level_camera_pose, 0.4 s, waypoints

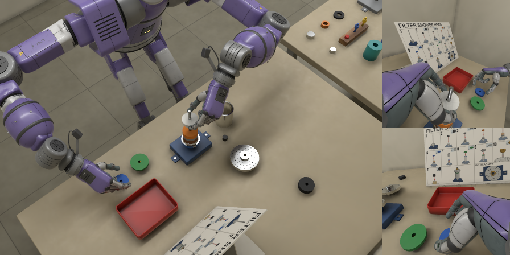R -235 1099 529, 52 76 37, 58 0 -81, 34, tips 15 14 125, 15 81 125, 6 43 74, -10 40 65. L -20 971 653, -64 77 -5, -8 0 100, 26, tips 15 -18 124, 15 -75 125, 6 -44 67, -10 -42 60. Base. Camera 1142, -2 84 54, 100 2 0
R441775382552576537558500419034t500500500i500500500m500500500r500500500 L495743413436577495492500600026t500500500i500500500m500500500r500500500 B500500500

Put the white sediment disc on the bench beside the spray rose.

R455767387546577545570500428035t500499500i501500500m500500501r500500501 L497725414436577495492500600012t500495499i501505499
